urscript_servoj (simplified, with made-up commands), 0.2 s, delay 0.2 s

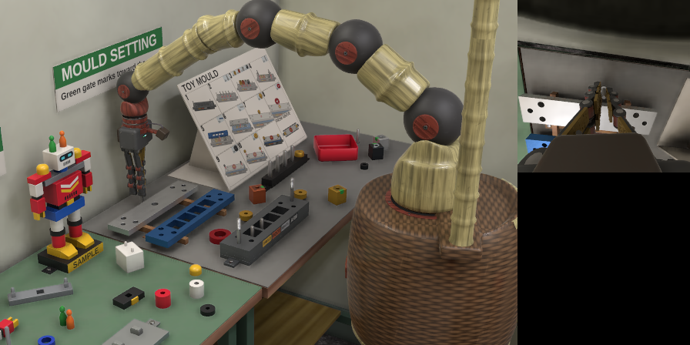R joints 19 55 19 52 0 55 -7, 765 -251 53, 0 0 -100, -20 -98 0, 9. Torso joints 342. Base. Camera 149 1698 1017, 14 -90 -42, -99 -15 0
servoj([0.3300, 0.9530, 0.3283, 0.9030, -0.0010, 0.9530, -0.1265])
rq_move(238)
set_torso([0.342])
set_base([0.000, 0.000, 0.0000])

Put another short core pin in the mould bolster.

servoj([0.3305, 0.9110, 0.3331, 0.9311, -0.0008, 0.9614, -0.1271])
rq_move(241)
